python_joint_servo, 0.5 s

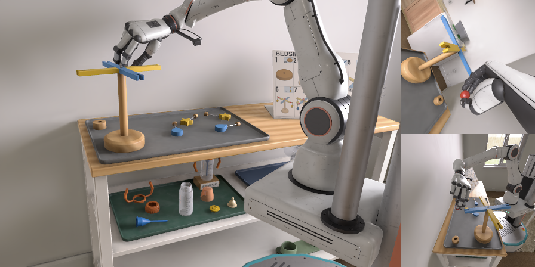R joints 6 20 85 42 84 -154, 740 156 223, 44 34 -83, -10 94 33, 21, tips 21 44 177, 34 86 178, 9 87 178, -15 60 80, -31 59 72. Torso joints 325. Camera -208 819 431, 62 -69 -36, -73 -68 4
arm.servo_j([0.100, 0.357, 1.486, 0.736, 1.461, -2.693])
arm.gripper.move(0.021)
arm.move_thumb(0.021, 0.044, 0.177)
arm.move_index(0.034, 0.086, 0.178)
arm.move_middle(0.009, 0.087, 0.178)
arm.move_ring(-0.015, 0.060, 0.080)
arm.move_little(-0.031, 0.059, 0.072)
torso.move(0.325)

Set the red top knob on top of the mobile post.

arm.servo_j([0.048, 0.265, 1.439, 0.521, 1.608, -2.670])
arm.gripper.move(0.006)
arm.move_thumb(0.024, 0.067, 0.169)
arm.move_index(0.031, 0.073, 0.174)
arm.move_middle(0.008, 0.076, 0.173)
arm.move_little(-0.031, 0.059, 0.073)
